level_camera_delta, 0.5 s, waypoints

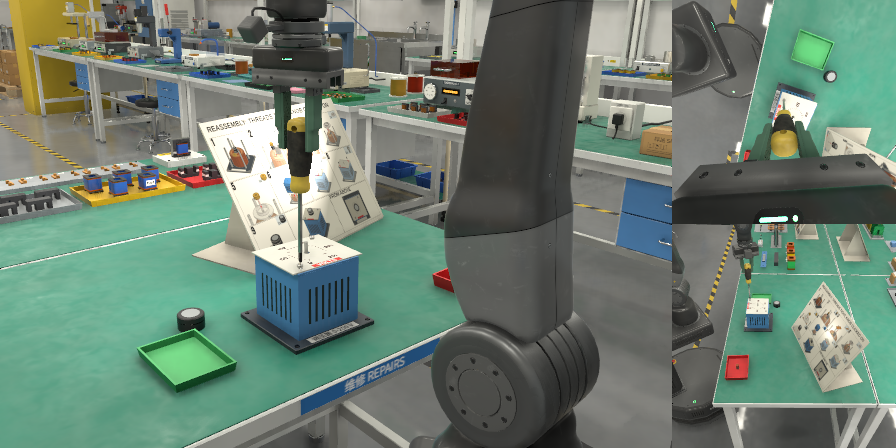R -49 171 842, 0 100 0, -88 0 47, 31. Base. Camera 469, 0 32 95, 100 -1 0

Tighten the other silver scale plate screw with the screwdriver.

R500508500500547500491 B500500500
